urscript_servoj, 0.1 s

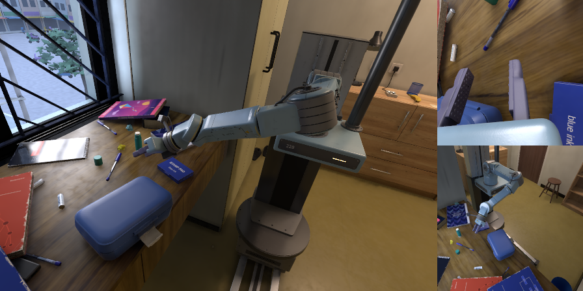R joints 1 81 -64 102 142 28 132, 490 -485 73, 22 -78 -58, -87 11 -48, 45. Torso joints 573. Base. Camera 1010 -90 527, -81 -24 -54, -35 93 11
servoj([0.0174, 1.4197, -1.1204, 1.7868, 2.4802, 0.4816, 2.3113])
rq_move(96)
set_torso([0.573])
set_base([0.000, 0.000, 0.0000])

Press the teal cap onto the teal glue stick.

servoj([0.1030, 1.4364, -1.1268, 1.6574, 2.3574, 0.4364, 2.2887])
set_torso([0.574])
set_base([0.000, 0.000, -0.0001])
